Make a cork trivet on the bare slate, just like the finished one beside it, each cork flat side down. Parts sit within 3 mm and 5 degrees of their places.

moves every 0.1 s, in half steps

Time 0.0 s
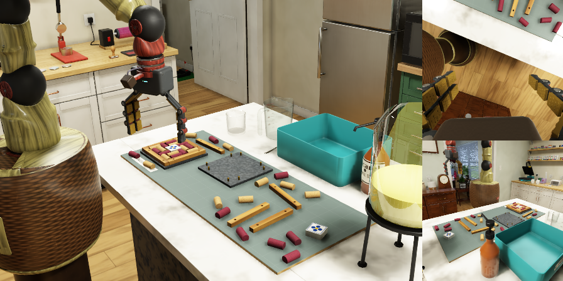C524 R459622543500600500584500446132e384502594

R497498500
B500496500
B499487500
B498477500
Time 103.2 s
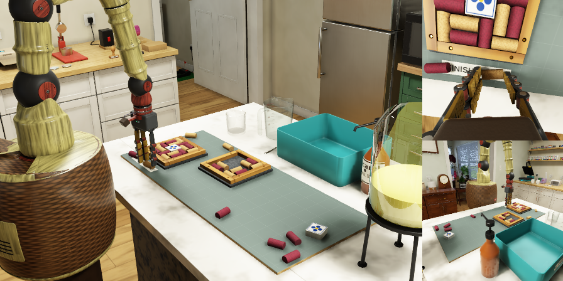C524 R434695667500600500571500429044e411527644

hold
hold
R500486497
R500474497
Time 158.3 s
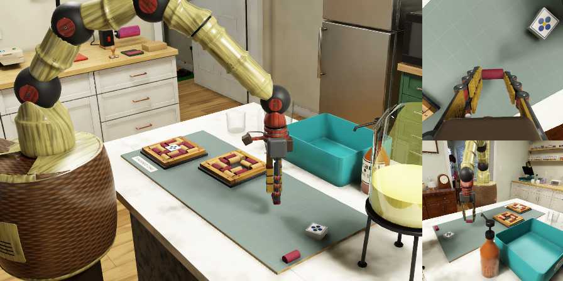C524 R536684583500600499497499400044e457547590

R469496620503542500500
R469496620503542500500
R471496621503540500500
R469496623503540500500
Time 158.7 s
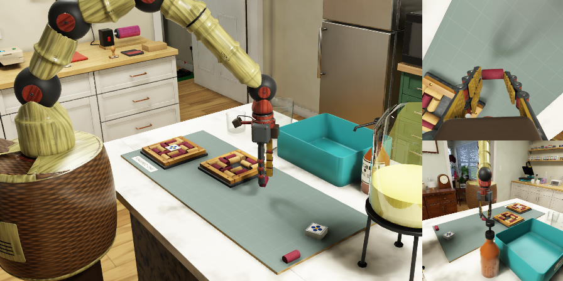C524 R530684610500600500466500406044e454543604

R469496623501540499500
R469496623500540500500
R471496621501540501500
R469496620503540500500
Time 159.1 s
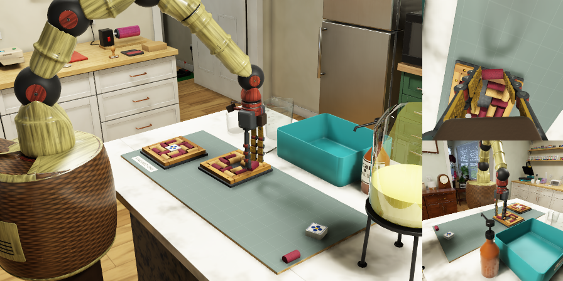C524 R524684637500600499439499420044e451541619

R471496616503540500500
R472496609503538500500
R478498589503530500500
R483502565503522500500
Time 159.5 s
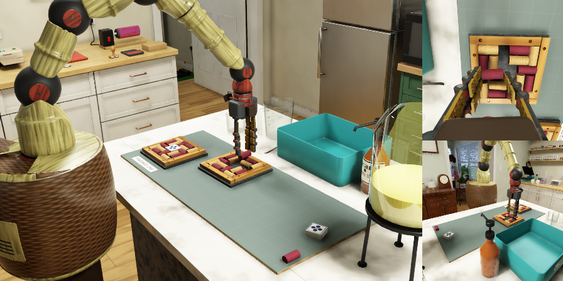C524 R519684659500600500421500438044e448542631

R490506538503514500500
R493506518
R496504504500502500500
R497502500
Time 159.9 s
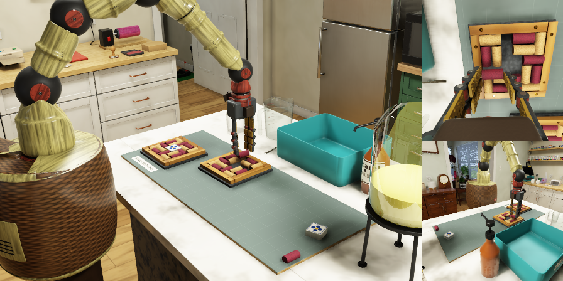C524 R518686663500600500418500442044e448544634

R497500500
hold
hold
hold
R496500499
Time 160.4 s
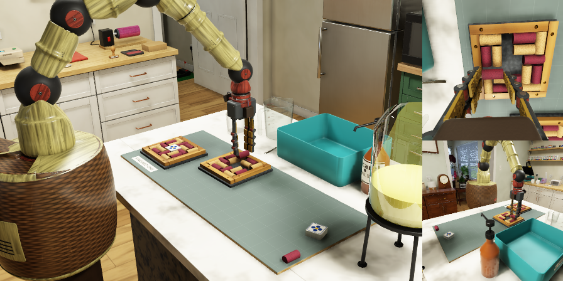C524 R518687663500600500418500442044e448544634

R496504499
R497506500
R497506500
R497508500
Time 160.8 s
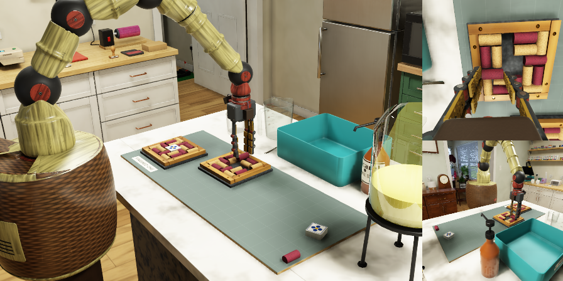C524 R518689663500600500418500442044e449545635

R497508500
R499506501
R499506501501500499500
R497506500
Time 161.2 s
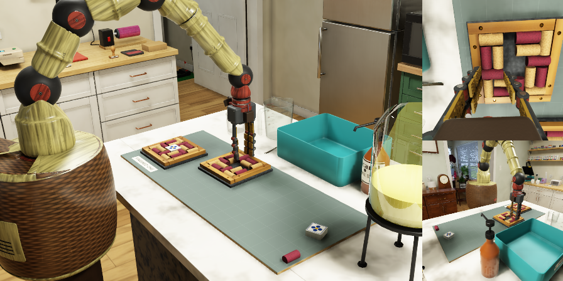C524 R518691663500600500418500442044e450547635

R496506499500500500512
R496504499
R497500500
R497498500
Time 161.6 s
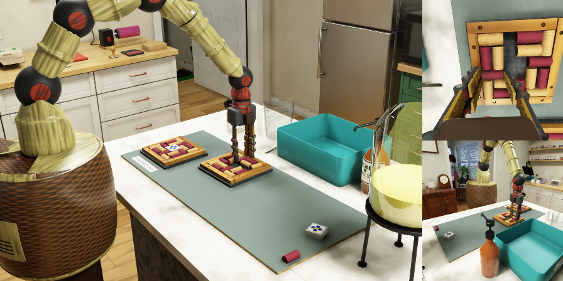C524 R518693663500600500418500442048e450548635

hold
hold
hold
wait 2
R499490499
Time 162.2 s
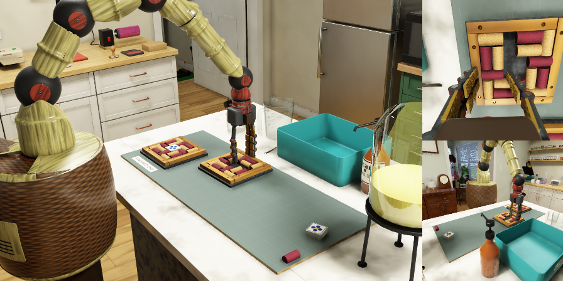C524 R518693663500600500418500442056e450548635

R497484497
R499476490
R500472477
R506472455
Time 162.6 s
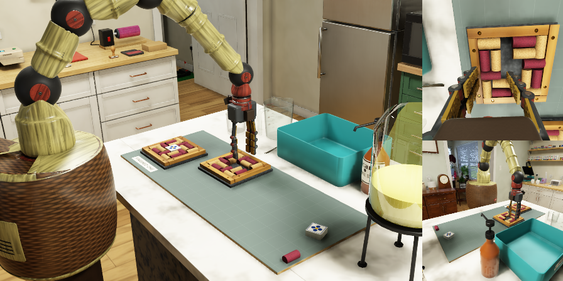C524 R518689661500600500418500442056e449545633

R509480429
R512488404
R516494388
R516496380500502500500
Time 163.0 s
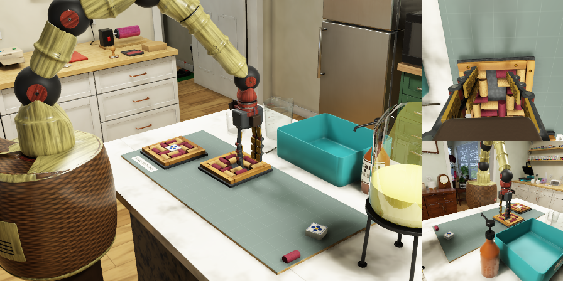C524 R522687638500600501418501442056e450542623

R514498377
R515496376
R516496377
R516496377497502500500
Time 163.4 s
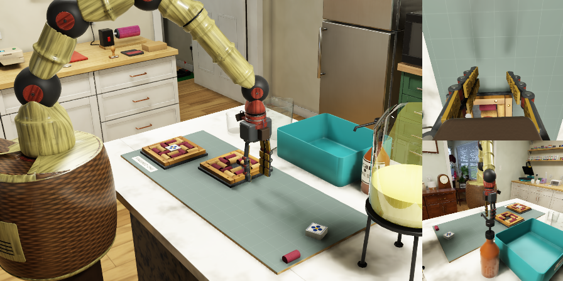C524 R526686611500600501418501443056e452542608

R516498377
R516496377
R518496376
R516496377499502499500
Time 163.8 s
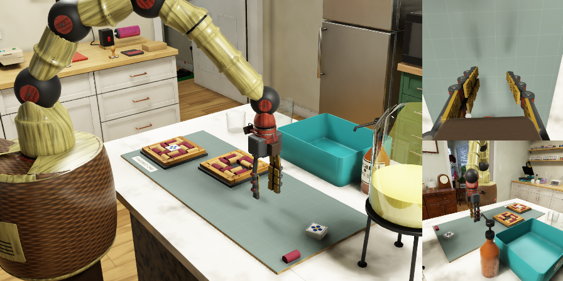C524 R530687584500600501417500444056e455544594

R516496377
R516496377
R516496377
R518496376497502500500
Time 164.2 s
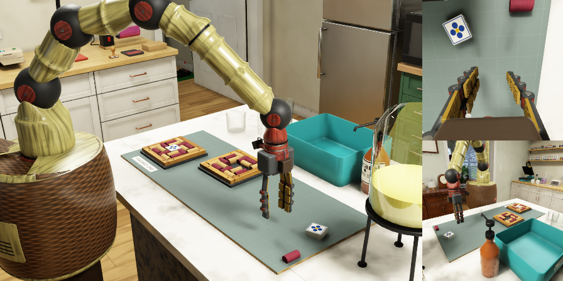C524 R534687557500600501417500444056e456549579

R516496377
R515496381
R514498391
R511500411499502499500
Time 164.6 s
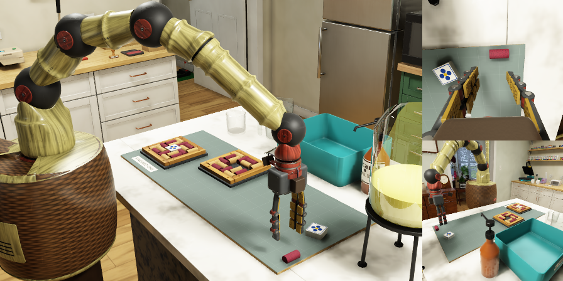C524 R538687531499600501416500445056e458557566

R508502434
R503504460
R500506483
R499504496
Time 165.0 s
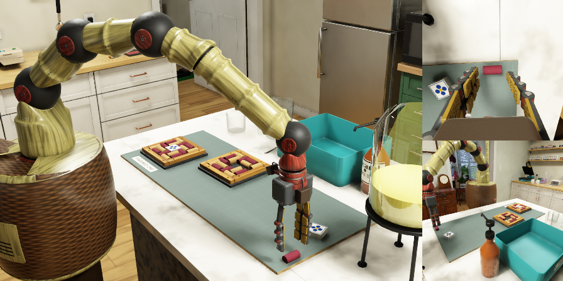C524 R539689524500600501416500446056e459562561

R496504499
hold
hold
hold
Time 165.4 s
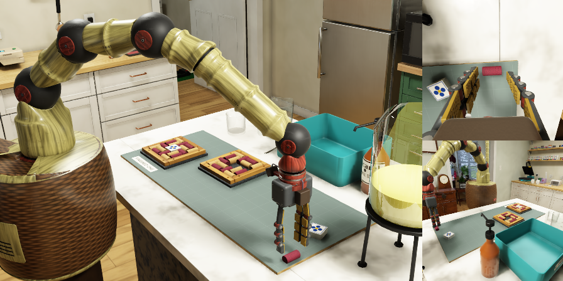C524 R539689524500600500416500446056e459563560

R500508500
R500520500
R499524501
R499518499500498500484
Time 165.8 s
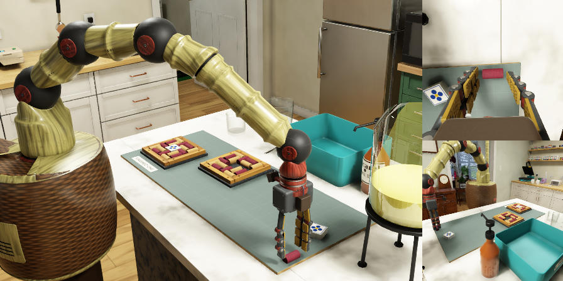C524 R540694524500600500416500446056e460566560

R497510500
R496502499
hold
hold
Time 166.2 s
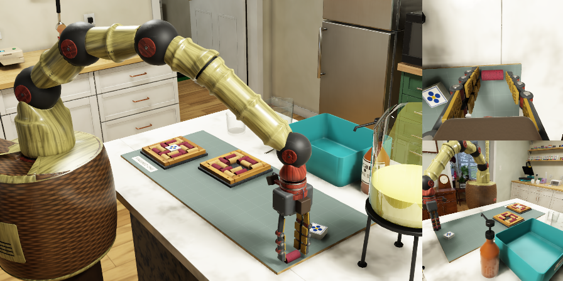C524 R540695524500600500416500445050e461567560

hold
hold
hold
hold
R497486500
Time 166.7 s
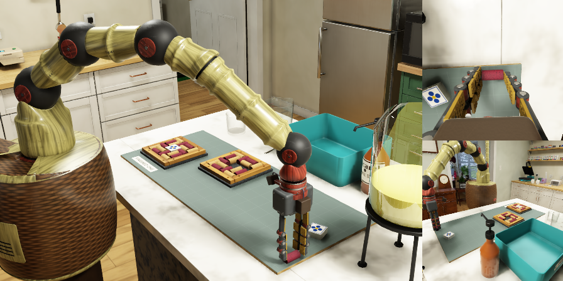C524 R540695524499600500416500445044e461567560

R497472500
R497458503501502499500
R494452508501504499500
R491458523500508500500
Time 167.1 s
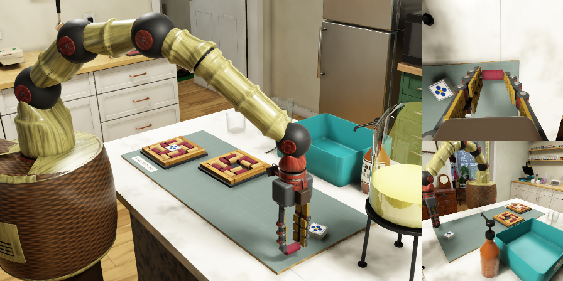C524 R540688524500600501416501446044e459561561

R490468544500514500500
R487482572500526500500
R482490596501534501500
R478496614501540501500
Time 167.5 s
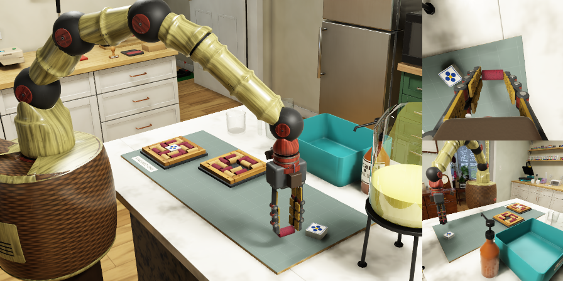C524 R537684539500600500407500462044e457553569

R476496624501544501500
R475496626500546500500
R475496626500546500500
R475496626503546500500
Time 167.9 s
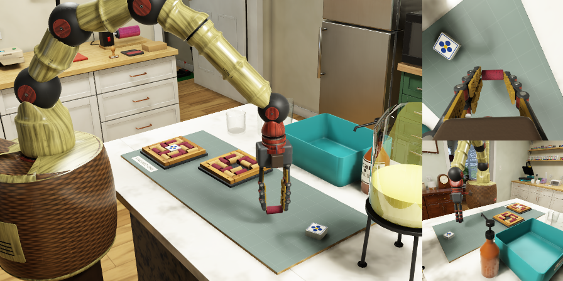C524 R533684567500600499400500496044e455546584

R475498626503546500500
R476496624503546500500
R475496626501546501500
R476496624503546500500
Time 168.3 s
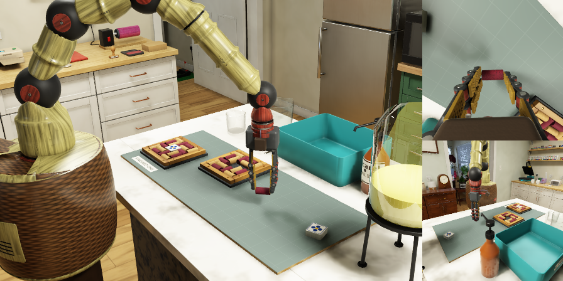C524 R528684591500600500403500526044e453542598

R476496624503546500500
R475496626503546500500
R475496626501544499500
R476496621500544500500
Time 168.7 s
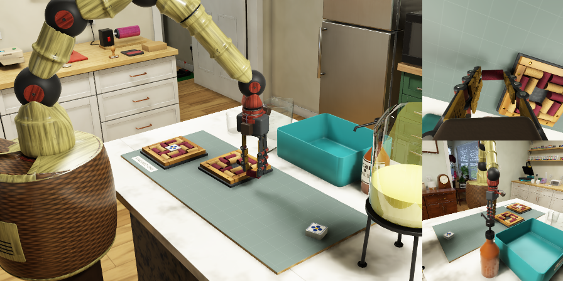C524 R523684623501600500421501561044e450540613

R479496613501542501500
R482500590503534500500
R487504566503524500500
R491504540503514500500
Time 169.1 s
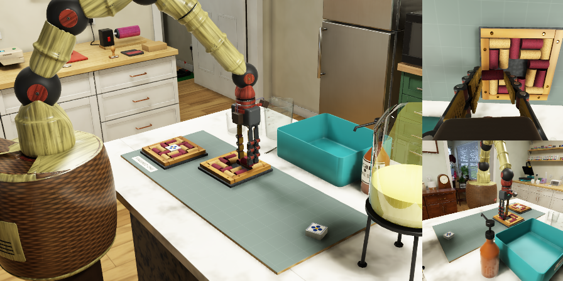C524 R520685643500600499439500579044e449541624

R494506517503508500500
R496506504
R497504500
hold
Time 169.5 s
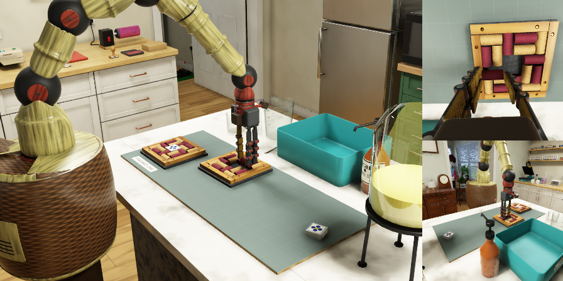C524 R520687646500600501442499581044e449542625

hold
hold
R494498500499500499500
R494502500
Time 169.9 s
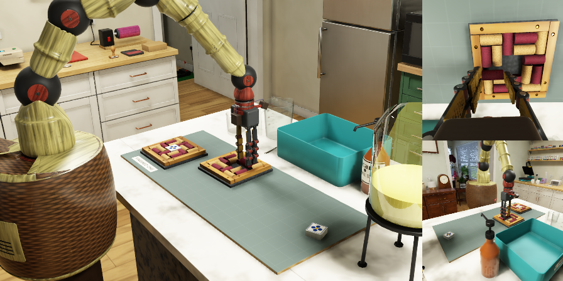C524 R519687646500600500442500581044e449542625

R494506500
R497508500
R497508500
R499506499
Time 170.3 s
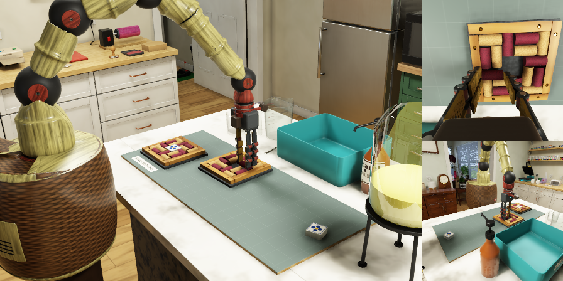C524 R519690646500600500442500581044e450544626

R499506499
R497506497
R497506497
R499504499499500499512
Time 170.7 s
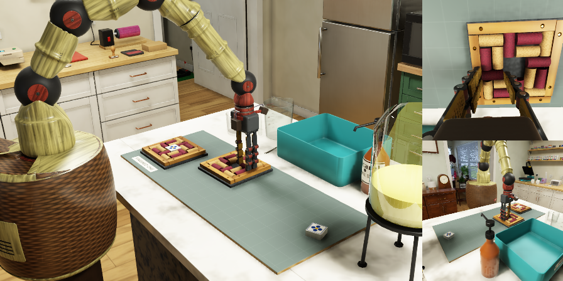C524 R519692646500600500442500581044e451545626

R499502499
R497500500500500500500
hold
hold
